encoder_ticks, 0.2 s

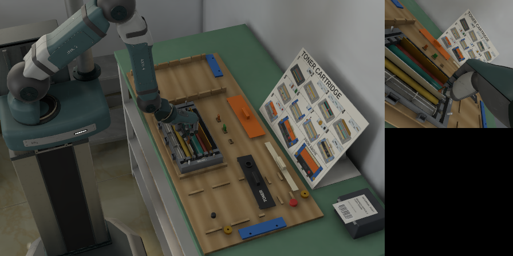R joints -84 46 130 -37 -7, 101 455 113, 8 6 -99, 2 100 6, 0, tips 14 39 124, 16 53 125, 6 45 63. Torso joints 811. Base. Camera 1266 60 1386, -67 23 -71, 33 94 0
1098,2566,3532,1629,1971,0,14,39,124,16,53,125,6,45,63,811,0,0,2048

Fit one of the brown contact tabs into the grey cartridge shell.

1114,2567,3615,1539,1963,0,17,51,120,19,40,120,6,45,62,811,0,0,2048
